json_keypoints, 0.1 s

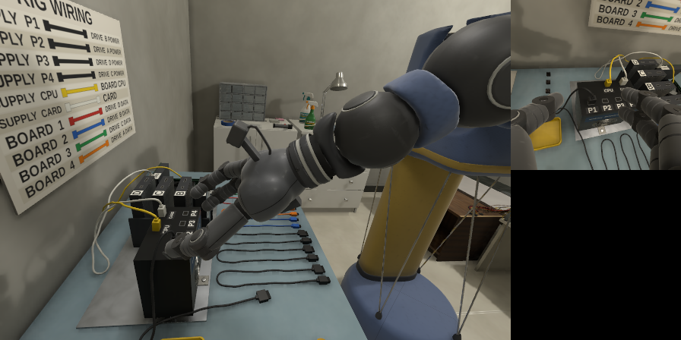R 495 -958 1021, -27 -75 -61, -96 22 15, 82, tips 0 -59 177, 15 46 178, -15 45 178. Base. Camera 787 -902 1231, -91 9 -41, 7 100 7
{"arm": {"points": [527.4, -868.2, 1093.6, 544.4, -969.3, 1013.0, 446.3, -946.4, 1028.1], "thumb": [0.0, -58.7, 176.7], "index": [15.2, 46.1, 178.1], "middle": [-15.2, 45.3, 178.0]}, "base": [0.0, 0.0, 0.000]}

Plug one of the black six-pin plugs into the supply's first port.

{"arm": {"points": [534.1, -886.2, 1112.2, 536.7, -972.1, 1019.0, 459.1, -948.8, 1031.2], "thumb": [0.0, -48.6, 176.7], "index": [15.2, 34.1, 178.1], "middle": [-15.2, 33.3, 178.0]}}
